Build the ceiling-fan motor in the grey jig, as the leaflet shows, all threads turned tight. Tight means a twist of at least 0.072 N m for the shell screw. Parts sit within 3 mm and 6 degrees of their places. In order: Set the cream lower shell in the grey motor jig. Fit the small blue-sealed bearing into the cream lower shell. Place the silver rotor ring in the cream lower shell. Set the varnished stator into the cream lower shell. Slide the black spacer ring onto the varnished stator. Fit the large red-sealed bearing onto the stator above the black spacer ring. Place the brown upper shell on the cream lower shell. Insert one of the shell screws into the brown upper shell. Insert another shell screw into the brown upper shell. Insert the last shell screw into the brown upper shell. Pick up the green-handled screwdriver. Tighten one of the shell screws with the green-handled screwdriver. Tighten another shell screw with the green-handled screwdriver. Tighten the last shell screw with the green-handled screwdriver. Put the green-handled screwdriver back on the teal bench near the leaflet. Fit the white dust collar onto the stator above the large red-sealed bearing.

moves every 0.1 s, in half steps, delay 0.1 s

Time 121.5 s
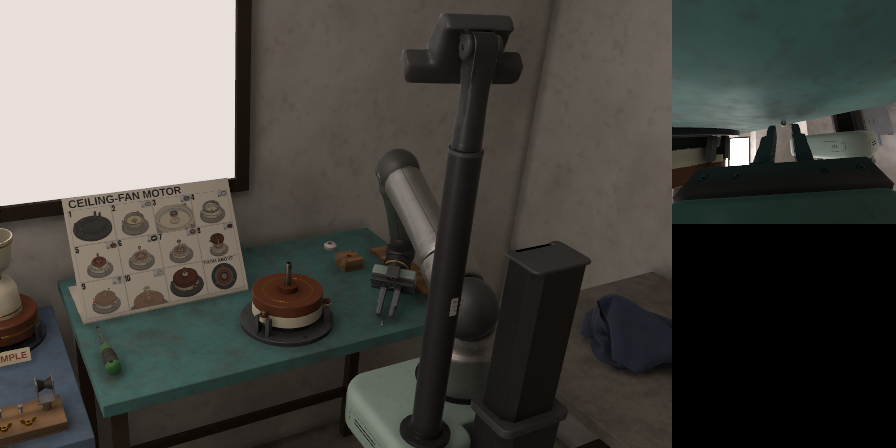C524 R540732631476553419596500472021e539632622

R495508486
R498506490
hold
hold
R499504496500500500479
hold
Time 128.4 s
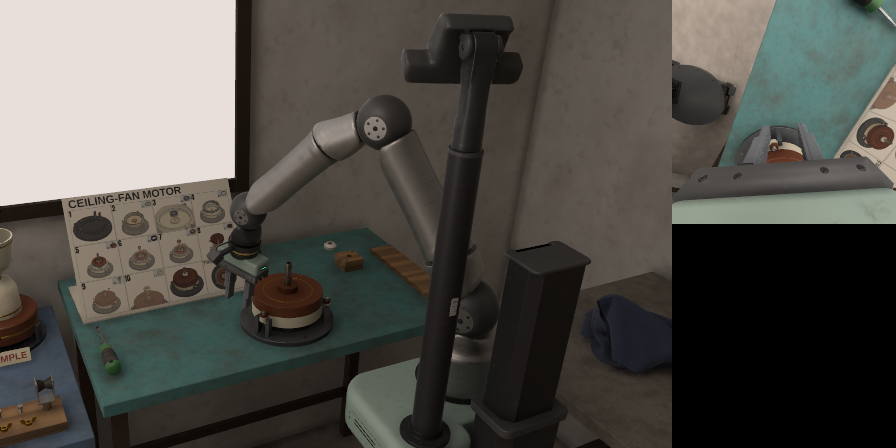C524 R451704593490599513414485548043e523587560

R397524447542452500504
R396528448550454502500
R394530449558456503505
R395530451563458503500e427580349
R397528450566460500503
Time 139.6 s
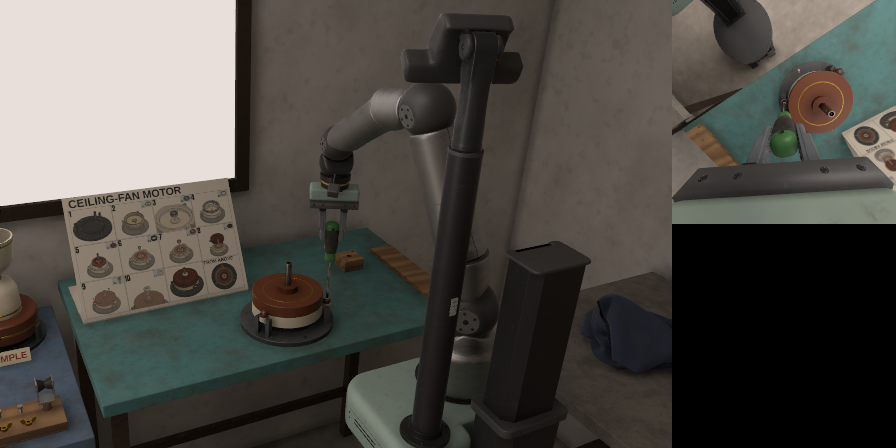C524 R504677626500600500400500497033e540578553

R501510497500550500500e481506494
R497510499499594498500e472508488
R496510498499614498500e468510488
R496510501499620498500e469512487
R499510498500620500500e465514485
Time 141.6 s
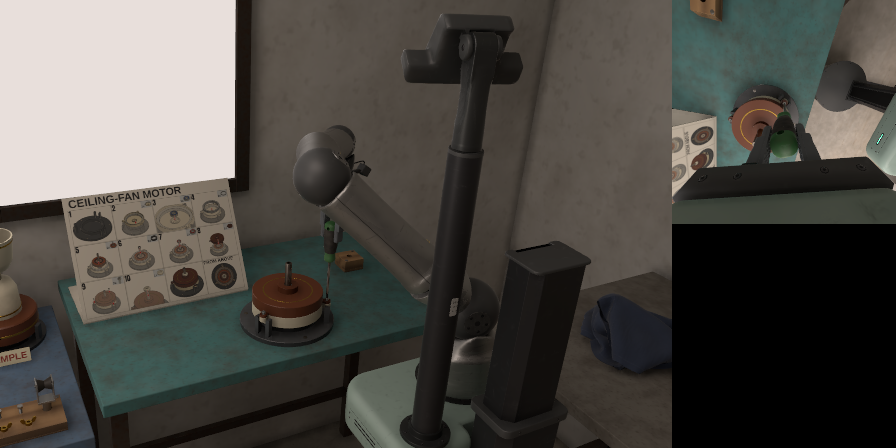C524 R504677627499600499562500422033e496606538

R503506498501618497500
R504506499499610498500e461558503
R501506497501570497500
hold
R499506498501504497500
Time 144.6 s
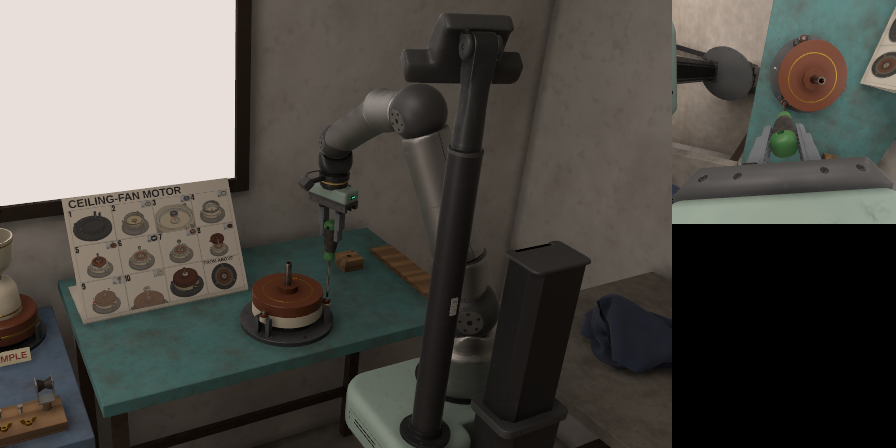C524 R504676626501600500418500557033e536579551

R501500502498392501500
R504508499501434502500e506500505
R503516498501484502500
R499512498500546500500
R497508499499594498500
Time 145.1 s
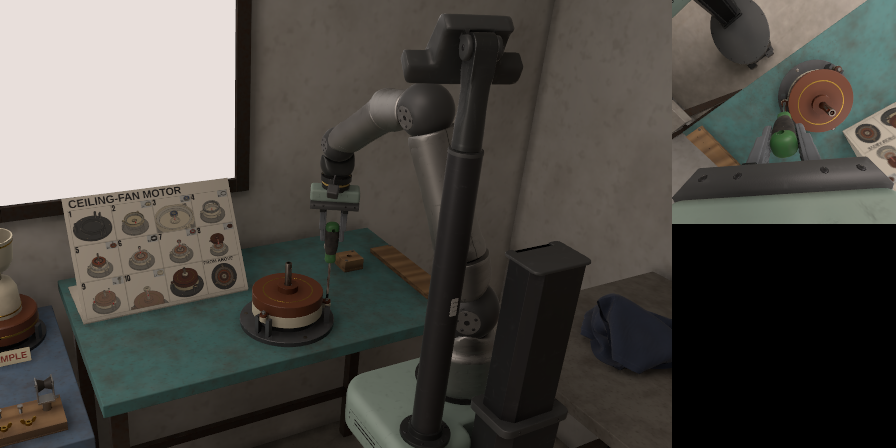C524 R505677626499600500400499505033e539578553

R497508499499616498500e469510487
R496508501499620498500e463512485
R496508501499620498500e463514485
R497508502499620498500e459514482
R500508500500622500500e455516480
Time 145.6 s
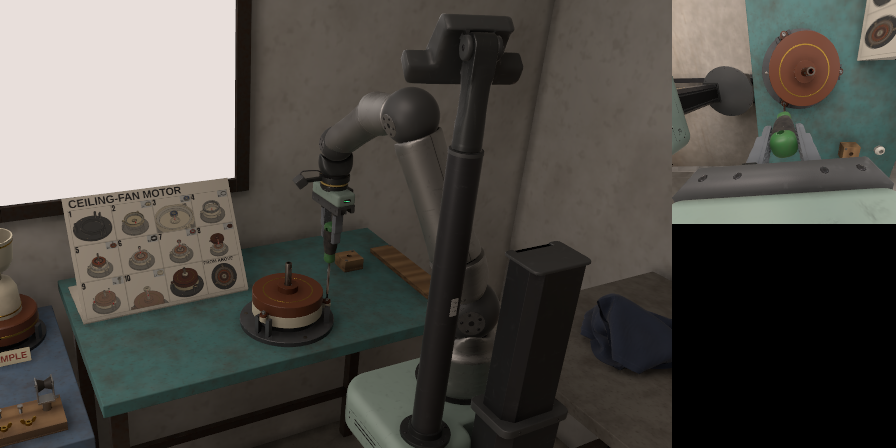C524 R504678626500600500456500590033e533580550

R500508500500622500500e451520478
R496508501501620497500e445526477
R499508503499620498500e441532478
R501506502500620500500e438538477
R501506502500620500500
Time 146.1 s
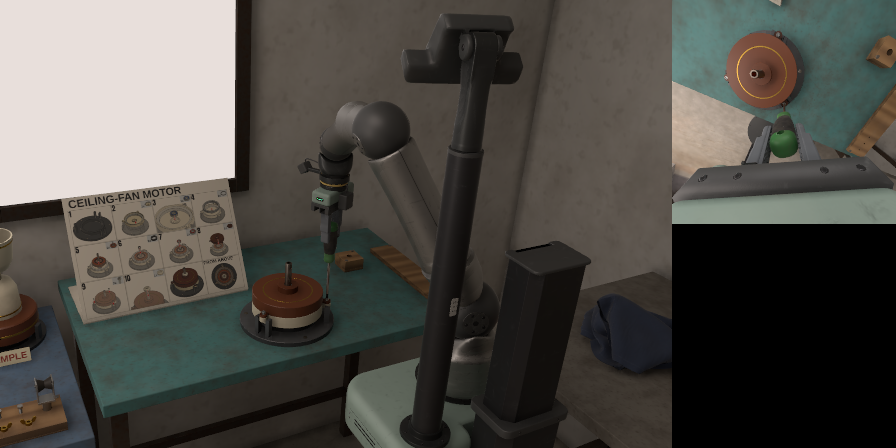C524 R504678627499600500562501578033e520586544

R498506501501622497500
R502506503499622498500e433552483
R502506503499620498500
R500506500501620497500
R502506499501620497500e439560486
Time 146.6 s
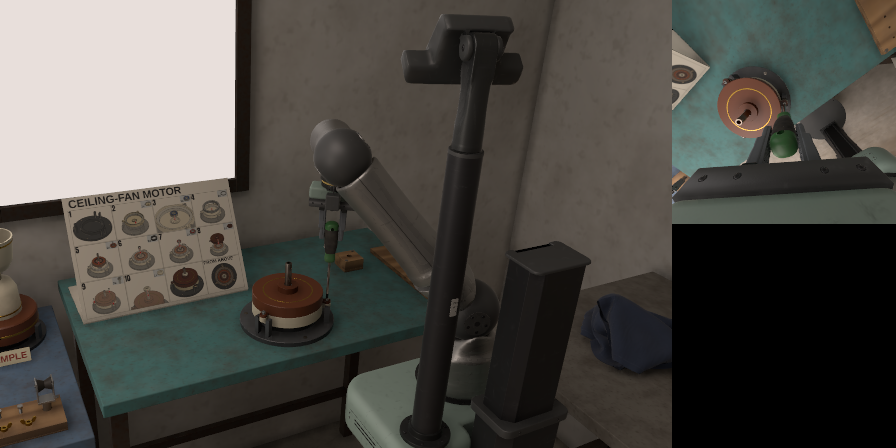C524 R504678627499600499597500478033e504597540

R503506498502620499500
R502506499501620497500e447564493
R502506499501620497500
R501506497501622497500e454566500
R501506497501612497500
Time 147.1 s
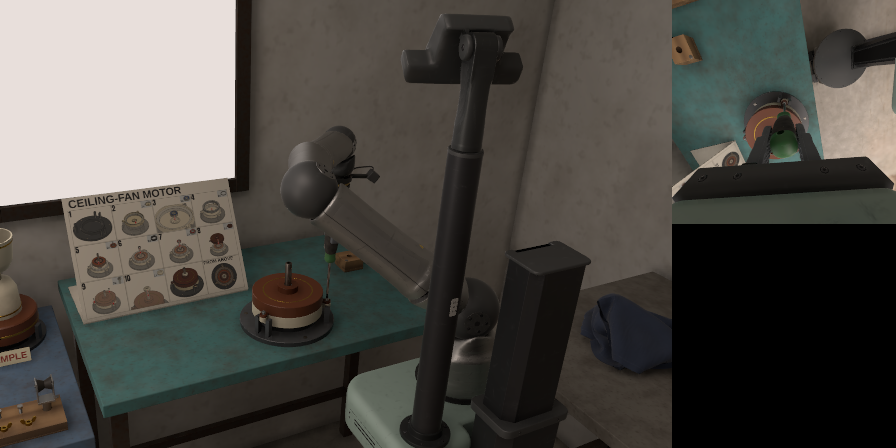C524 R505678627499600500523500403033e491612538

R501506497501570497500
R501506502499526498500
hold
R499506498501502497500
hold
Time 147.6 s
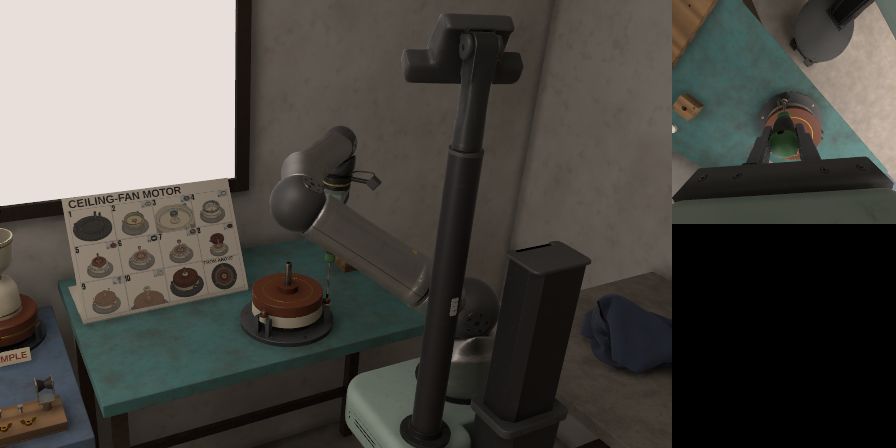C524 R505678627499600499481499402033e486619539

hold
R501498502499494498500
R501490502499478498500e506492501
R499490503499440498500e516474499
R499496503500404500500e529454497
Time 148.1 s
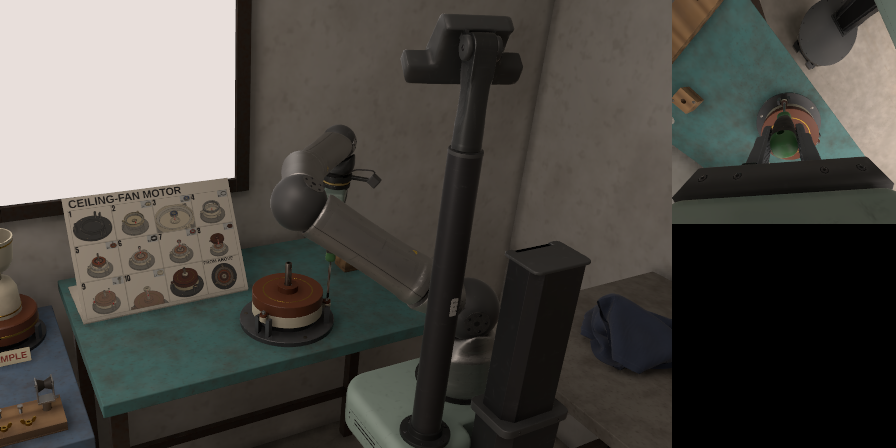C524 R505677627500600500494500400033e486619538

R497498502500388500500
R496498501500384500500e542444498
R494498499500384500500
R497500499500384500500e548446503
R499500498500384500500
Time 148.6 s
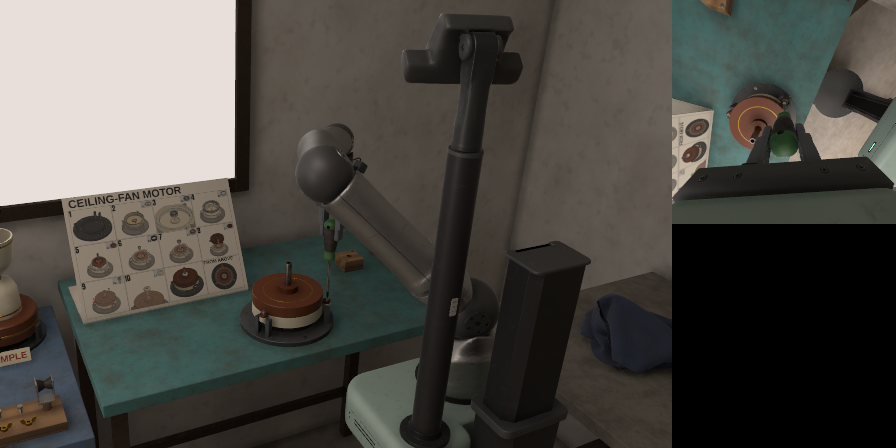C524 R504676627501600500584499446033e497604538

R498500501498384501500e554448511
R498498501498384501500
R498498497500384500500e559454515
R498498497500384500500
R498500497500384500500e557464519
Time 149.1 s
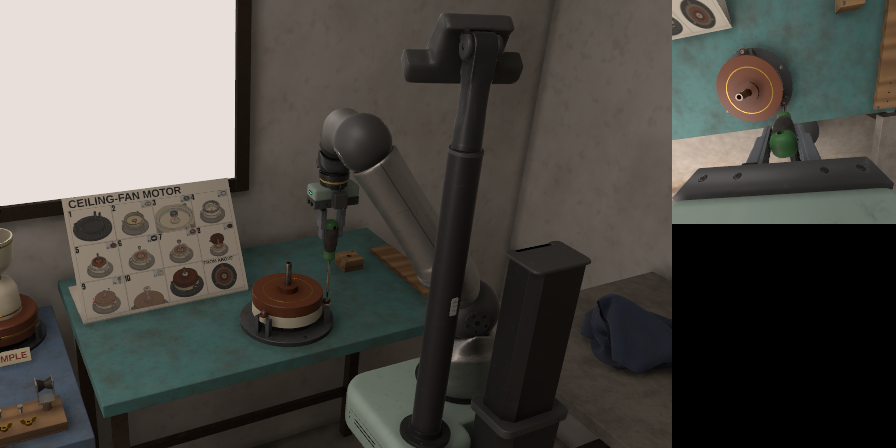C524 R503676626500600500586500552033e512590541

R501500497500384500500
R501500494500384500500e554472521
R502498499498386501500
R502500499498386501500e544482521
R502500499500384500500
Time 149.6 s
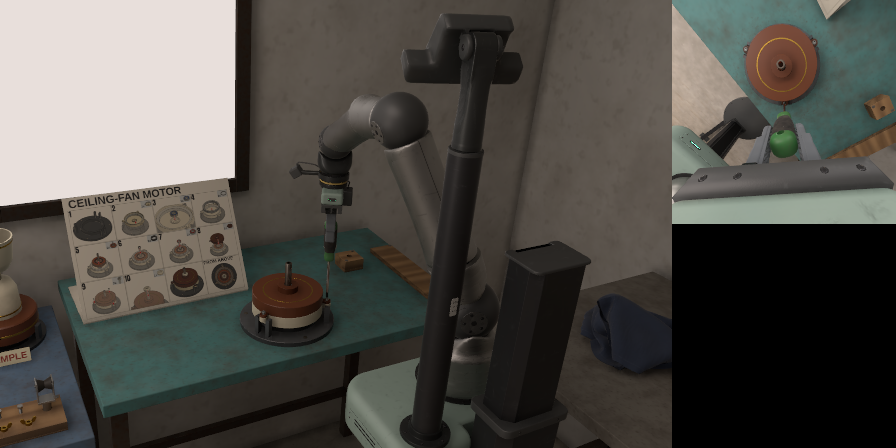C524 R503676626500600500493500600033e528582547

R501500497500384500500e536486517
R502498499500384500500
R503500498500384500500e528492512
R504500502498384501500
R502500503498392501500
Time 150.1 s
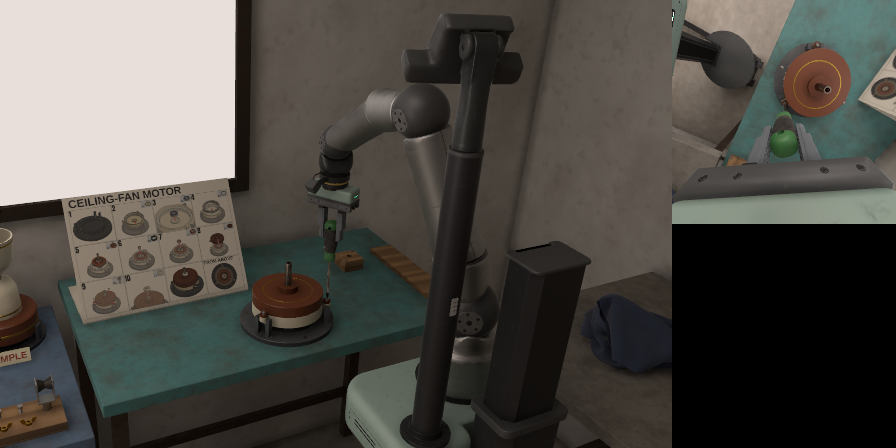C524 R504676626501600500408501538033e537578551

R504508499501434502500
R503516498501484502500
R499512498500546500500e478506493
R497508499499594498500e468508488
R493508497501616497500e466510487
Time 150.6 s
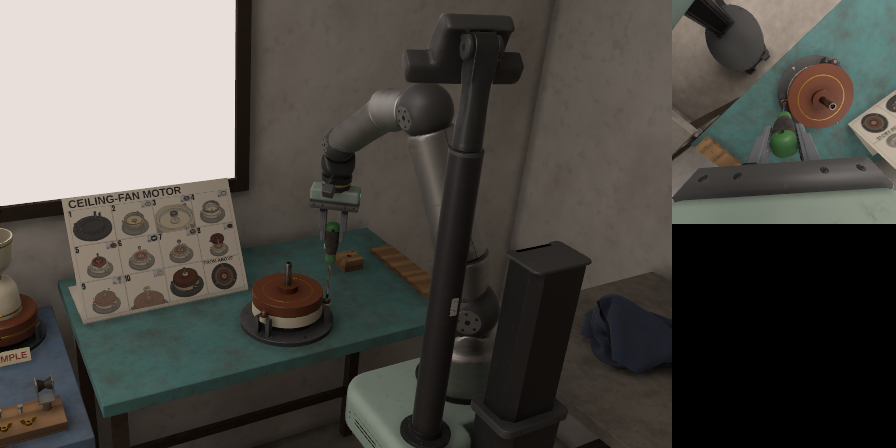C524 R505678626499600500403499523033e539578553

R496508501499620498500e466512487
R497508499500620500500e464514486
R498508501500620500500e459516482
R498508501500622500500e453518481
R497508502499622498500e449522479
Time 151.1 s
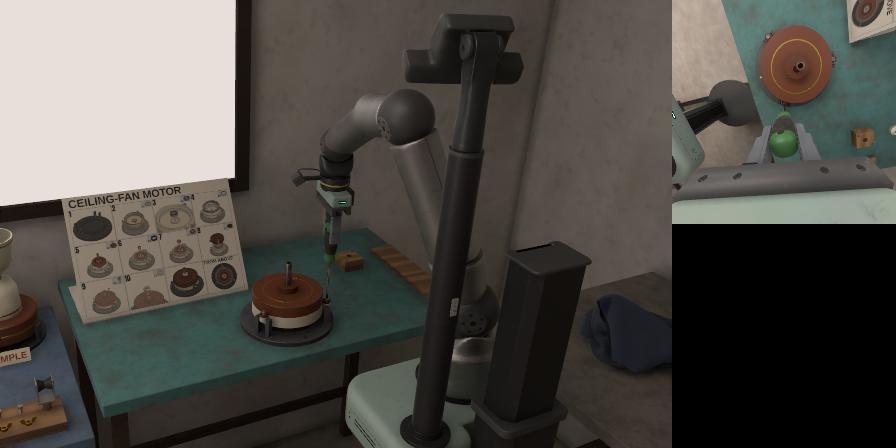C524 R504678626500600500478500597033e530581548

R498506504499620498500e444528478
R501506502500620500500
R500506500502620499500e438536477
R498506501501620497500
R498506501501620497500e430550480
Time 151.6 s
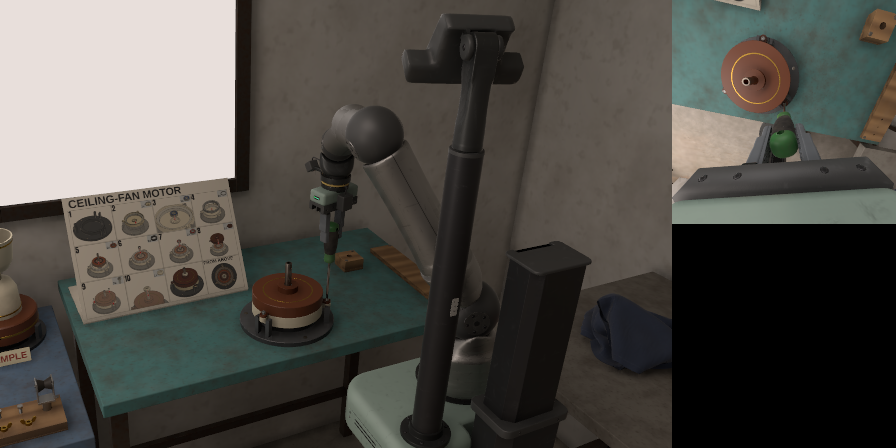C524 R504678627499600500578501562033e517587543

R504506502500620500500
R502506499502622499500e436556486
R500506500501622497500
R500506500501620497500e438564492
R502506503499620498500
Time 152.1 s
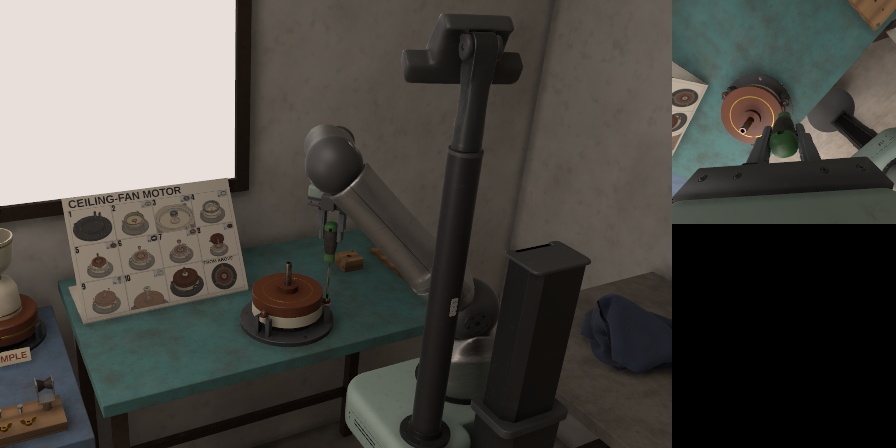C524 R504678627500600500590500457033e501600539

R502506499501620497500e449564497
R502506499501620497500
R503506498501620497500e454566498
R501506497501612497500
R501506497501572497500
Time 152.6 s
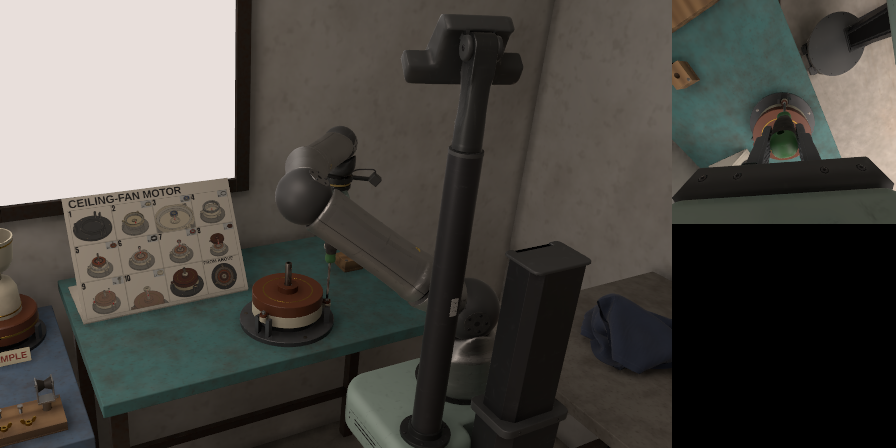C524 R505678627499600499501499400033e488616539

hold
hold
hold
R499498498501494497500
R499490498501480497500
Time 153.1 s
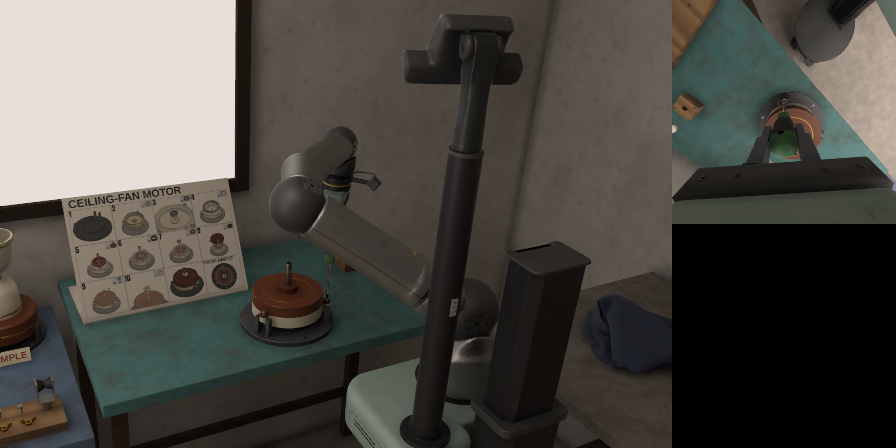C524 R505678627499600500481500402033e486620539

R498490501501442497500e515474497
R498494504499404498500e526458499
R498498501500386500500
R499498498501384502500e544442496
R497498502498384501500
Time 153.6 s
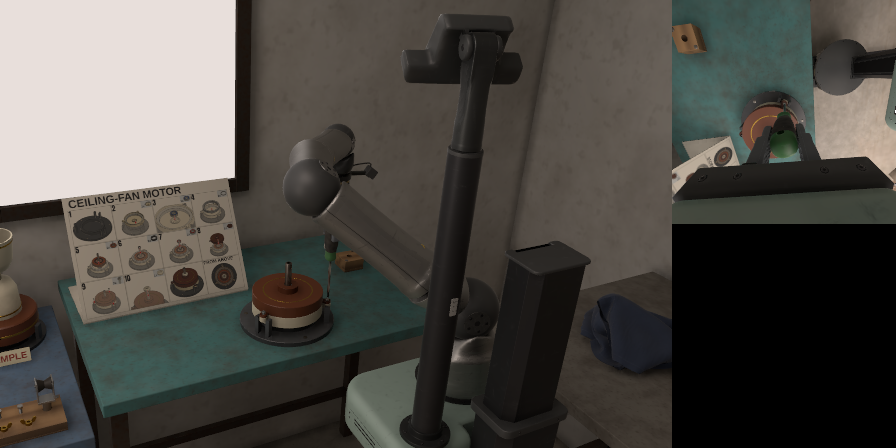C524 R504677627500600500554500416033e492611538

R497500499500384500500e546448507
R497500499500384500500
R496500498500384500500
R497500499500384500500e556452514
R498498497500384500500
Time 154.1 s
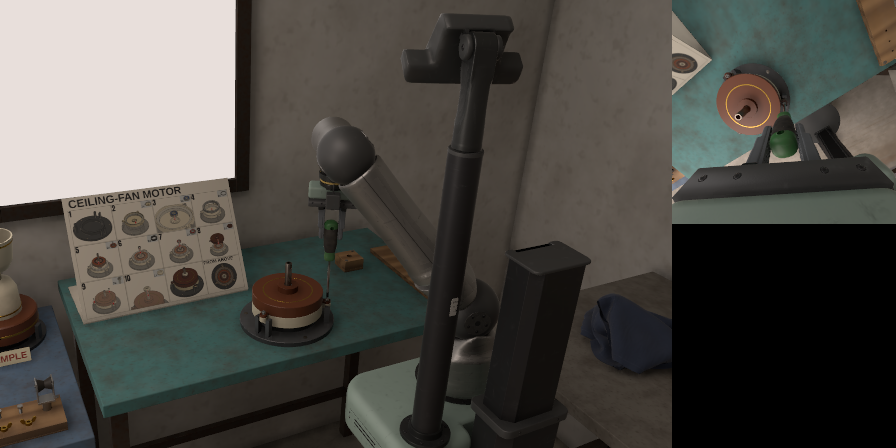C524 R504677627500600500600500510033e505596539

R498498497500384500500e559458518
R501498502498384501500
R501500497500384500500e556468522
R498500497500384500500
R499500496500384500500e548476520
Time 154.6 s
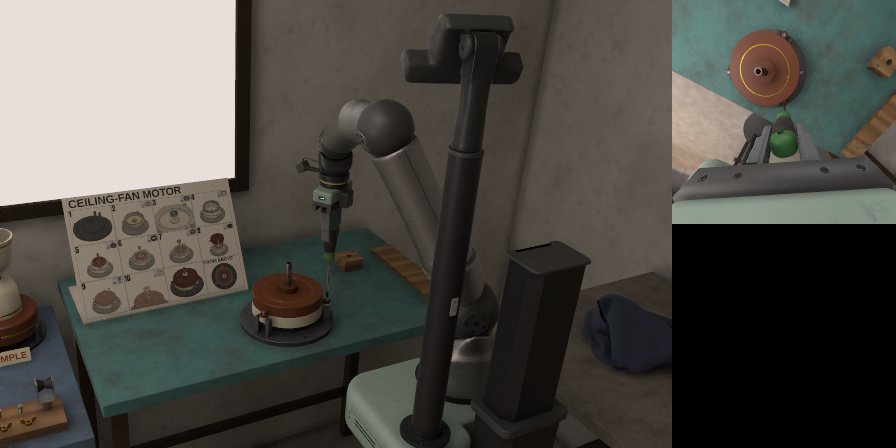C524 R503677626500600500535500593033e522585544

R503498501498386501500
R502498496500386500500e543484519
R502500499500384500500
R502500499500384500500e532490514
R506500498501384502500
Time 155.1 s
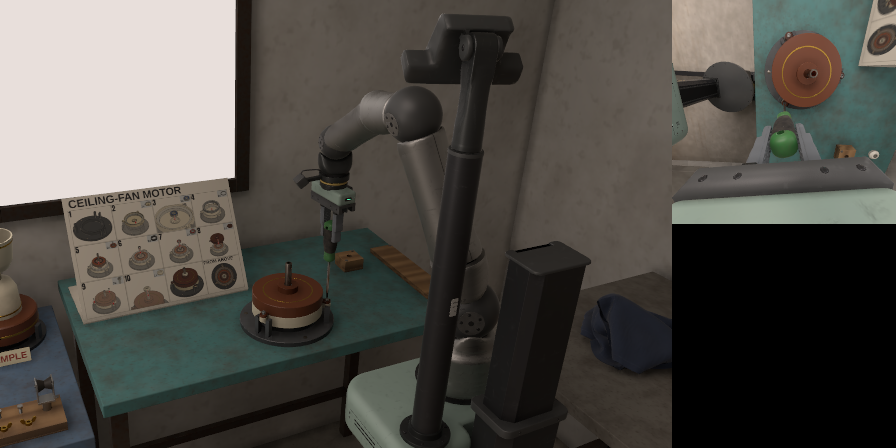C524 R504677626501600500433501574033e534580550

R503500501498384501500
R503500501500392500500e512496511
R501508502500434500500
R499514498500486500500
R498512501500546500500
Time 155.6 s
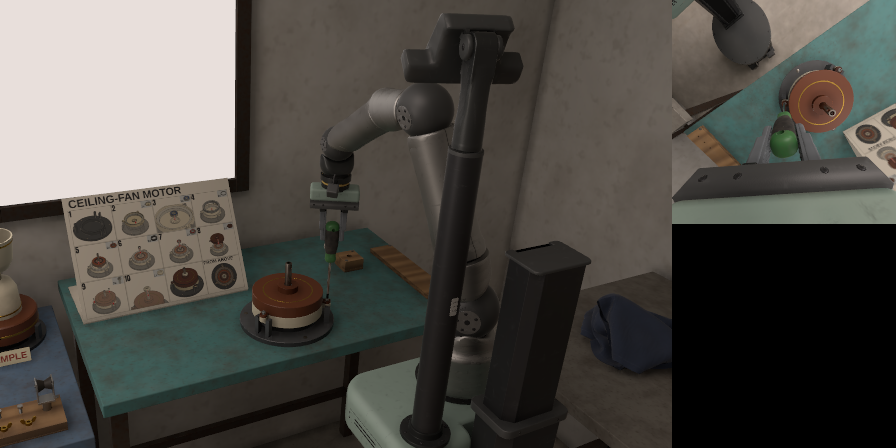C524 R504678626500600500400500500033e539578553

R498508497500594500500
R498508497500616500500e472510488
R496508498500620500500e463514485
R496508501499620498500e460514484
R499506503498620501500e458516485
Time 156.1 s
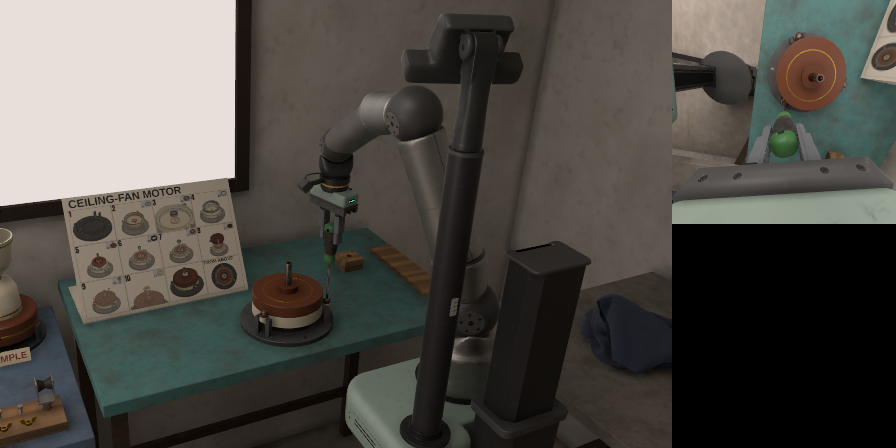C524 R504678626500600501438500578033e534579550

R499506503498620501500
R498506501500620500500e449524479
R496506501501620497500
R496506501501620497500
R501506502500622500500e436536478
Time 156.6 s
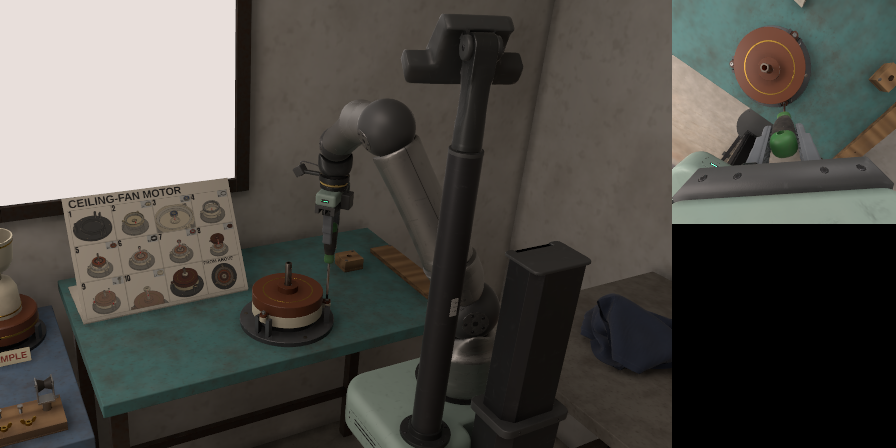C524 R503678626500600500543500590033e522585545

R502506503500622500500
R498506501501620497500
R499506503501620497500e436554481
R503506501502620499500
R503506501502620499500e439558486
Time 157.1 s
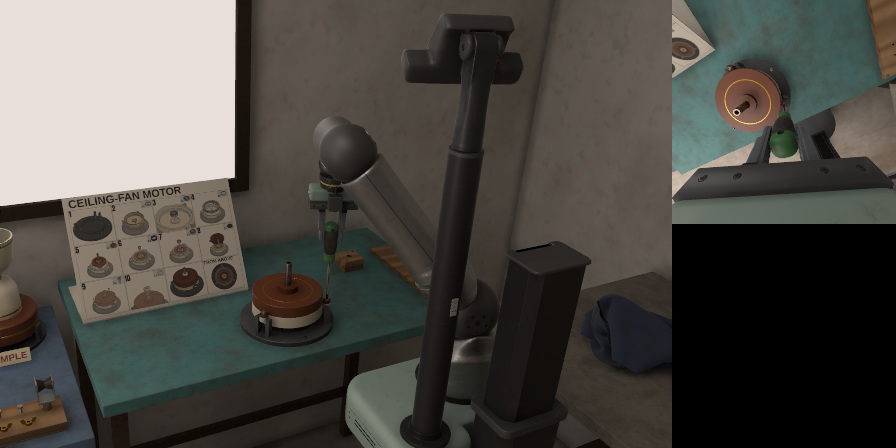C524 R504678627500600499600500500033e506595540

R503506498502620499500
R500506500501620497500e442564494
R502506499501620497500
R502506499501620497500e451566500
R505506497502622499500
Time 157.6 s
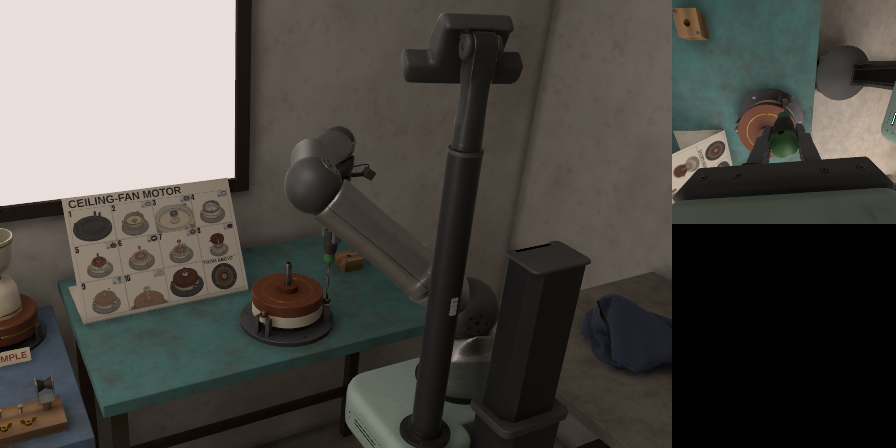C524 R504678627499600500544500410033e492610538

R501506497501614497500e462562502
R503506501499570498500
R503506501499526498500
hold
hold
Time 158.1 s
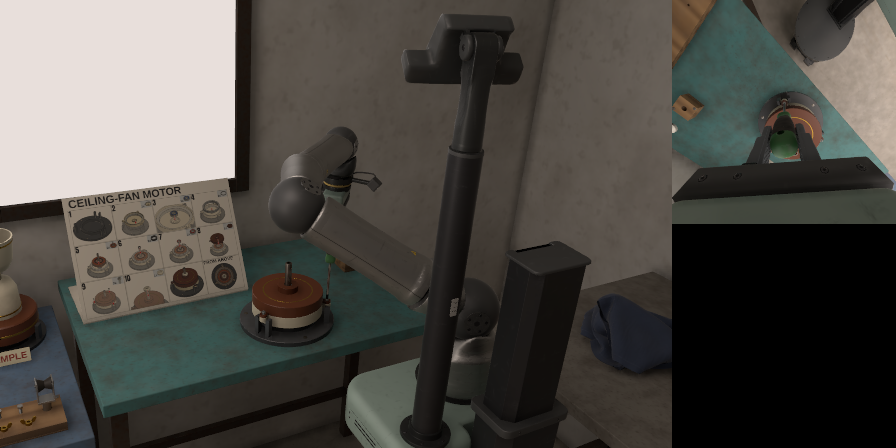C524 R505678627498600500480499402033e486620539

R497498499499492496500
R500490500501478497500
R498490501501442497500e517472496
R501494502500404500500e527456496
R497498499500386500500
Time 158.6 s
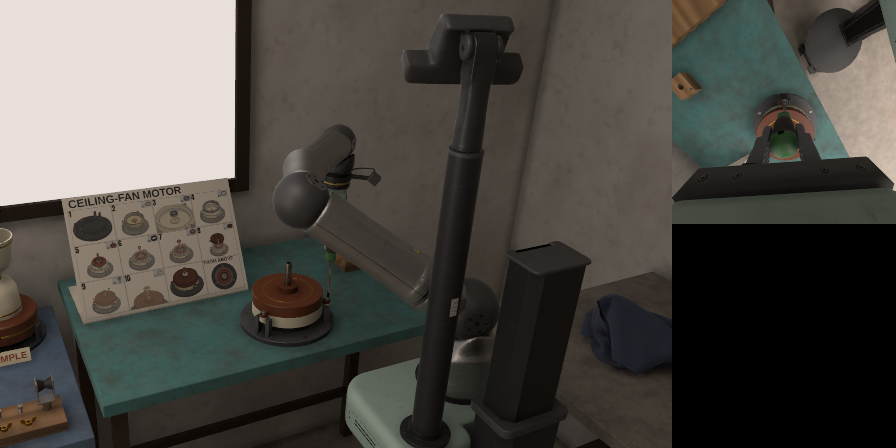C524 R505677627500600500512500401033e487617538

R497500499500384500500
R496500501500384500500e544446504
R498498504498384501500
R497498499500384500500e552448508
R497498499500384500500
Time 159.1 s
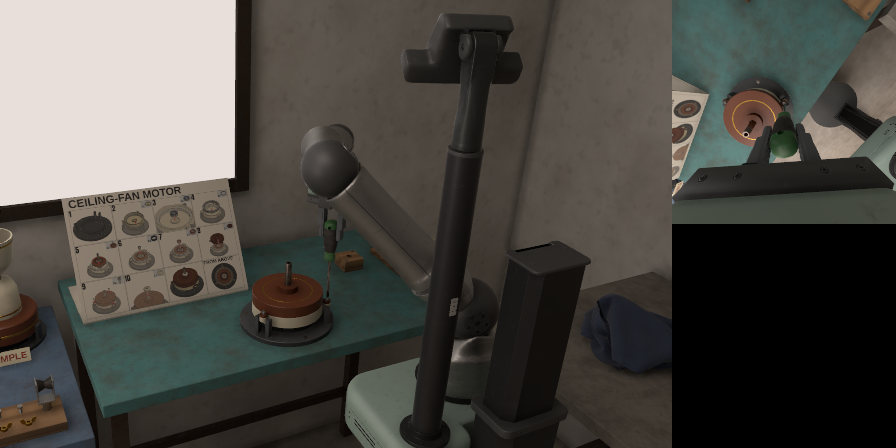C524 R504677627500600500594500466033e499602538

R496500498500384500500e554452511
R496500498500384500500
R498500497500384500500e559458518
R502498499498384501500
R502498499498384501500e556466522
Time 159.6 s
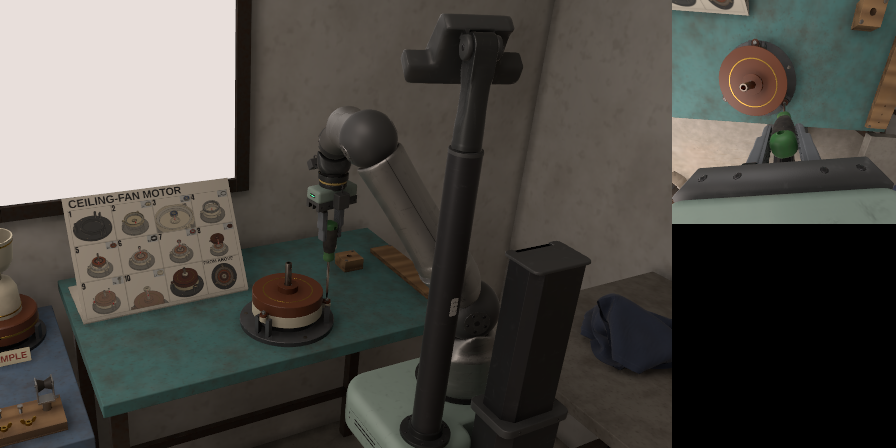C524 R503677626501600500572500569033e515589542

R501498497500384500500
R501500497500384500500e550476519
R501500497500386500500
R501500497500386500500e541482518
R502500496500384500500
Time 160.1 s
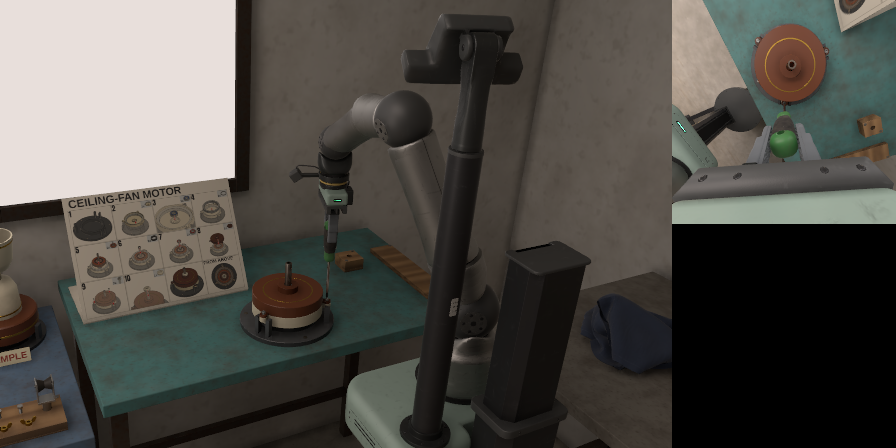C524 R503677626501600500471500596033e529581548

R503500501498384501500e533490516
R504498502498384501500
R502498499500384500500e525492512
R506500498501392502500
R500510500500432500500
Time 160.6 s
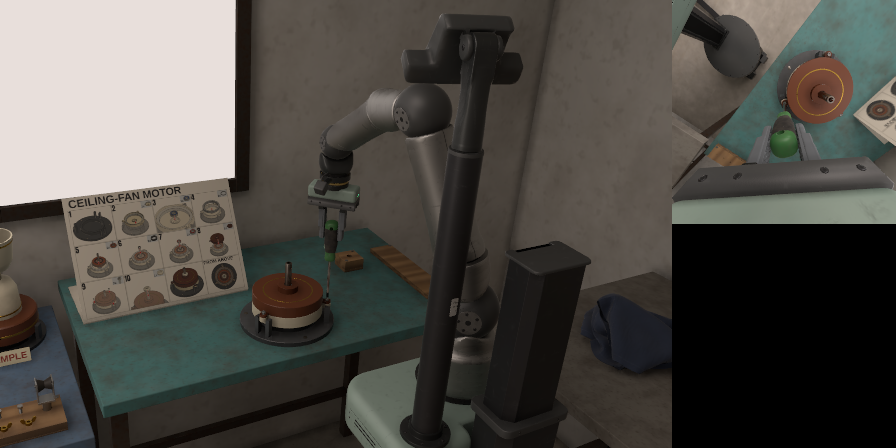C524 R504676626500600500402500518033e538578552

R501516502500484500500
R497512499500546500500e482506495
R498506497500596500500e473508489
R496506498499616498500
R498506497500620500500e466512487
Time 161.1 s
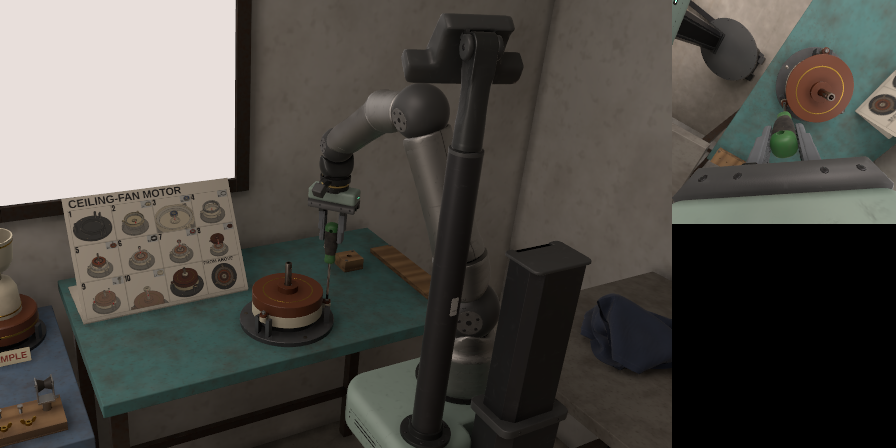C524 R504678626500600500410500544033e537578552

R498506501498620501500
R498506501498620501500e455518485
R497506499500620500500
R497506499500620500500
R495506503499622498500e440530481
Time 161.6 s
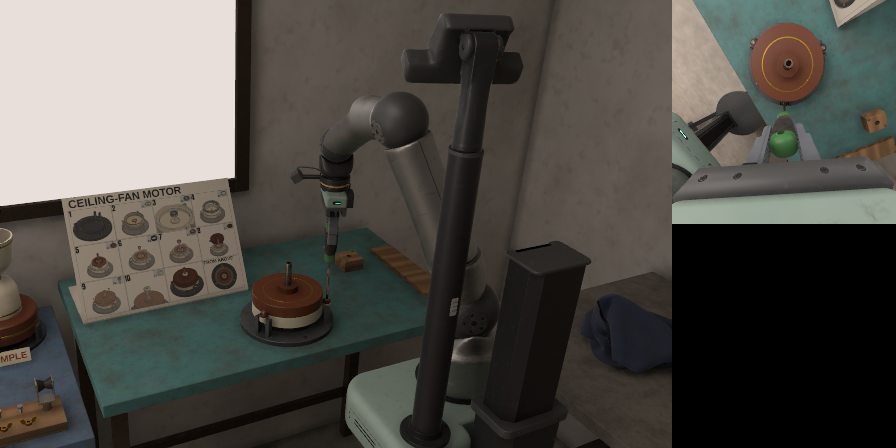C524 R504678626500600500499500600033e528582547

R495506503499622498500e432538479
R498506501502620499500e435540477
R504506502501620502500
R502506503500620500500e436546481
R498506501501620497500
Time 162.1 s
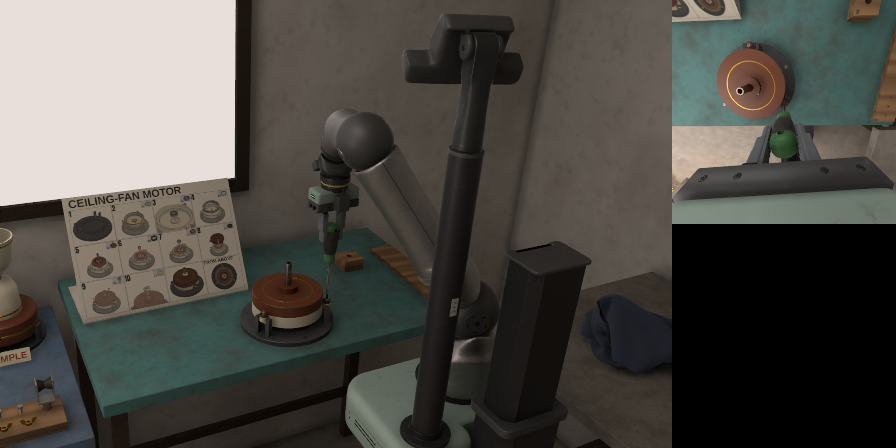C524 R504678627499600499590501544033e513590542

R499506503501620497500e434558482
R503506501502620499500
R503506501502622499500e443560488
R503506501501622497500
R502506499501620497500e448564495
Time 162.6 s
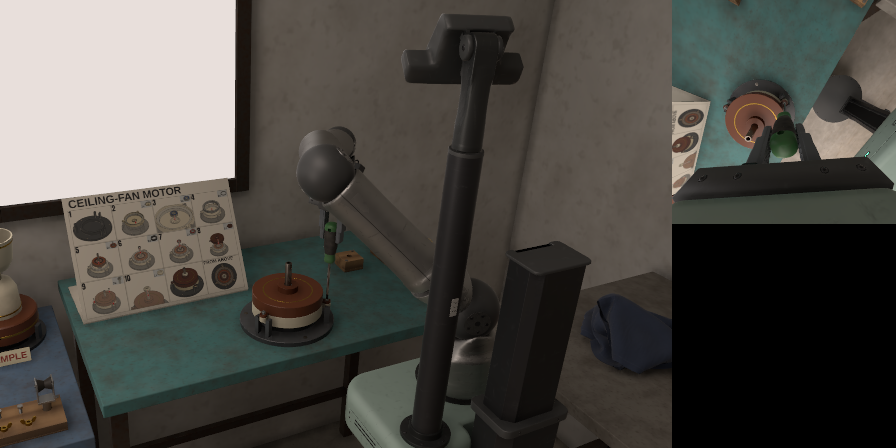C524 R504678627499600499578500438033e497604539

R502506499501620497500
R503506498501620497500e456564496
R502506496501612497500
R501506497501572497500
hold
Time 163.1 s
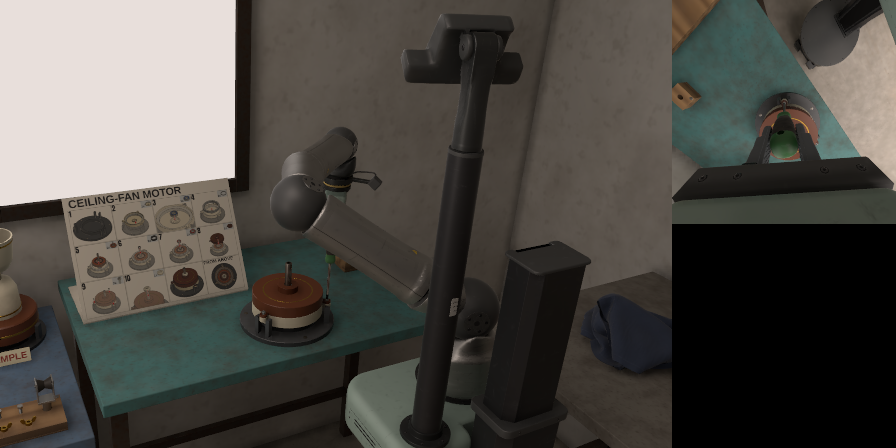C524 R505678627499600500485500401033e486619539

hold
hold
R499498498501494497500
R500490500501480497500
R500490500501442497500e516474499
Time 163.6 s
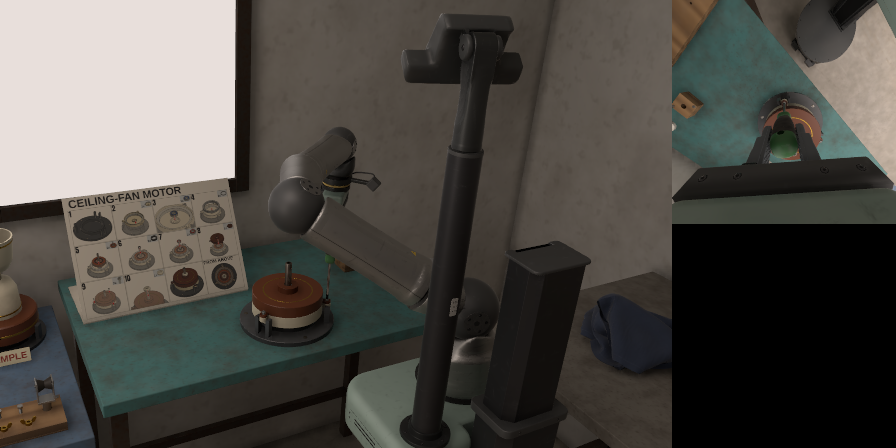C524 R505678626499600500485500401033e486620538

R501494502500404500500e528458498
R496498501500386500500
R497498502500384500500e542444500
R498498501500384500500
R497500499500384500500e548444506
